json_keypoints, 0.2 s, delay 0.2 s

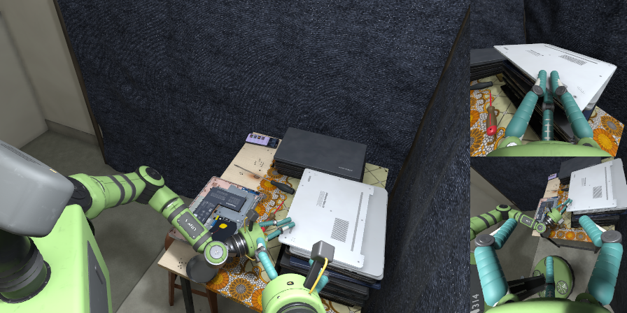R 429 -56 464, 27 85 -45, 96 -26 9, 102. L 605 198 203, 99 8 6, 3 -83 56, 10. Camera 242 -349 994, 26 72 -64, 94 -34 0
{"right": {"points": [396.8, -158.2, 518.1, 370.8, -40.4, 458.3, 488.0, -72.4, 468.8]}, "left": {"points": [485.9, 189.1, 195.7, 605.8, 186.2, 211.4, 604.9, 210.8, 194.8]}}

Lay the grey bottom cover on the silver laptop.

{"right": {"points": [396.5, -158.2, 518.1, 370.6, -40.4, 458.4, 487.8, -72.4, 468.9]}, "left": {"points": [485.8, 188.8, 189.8, 605.5, 190.6, 203.2, 604.8, 207.6, 191.8]}}
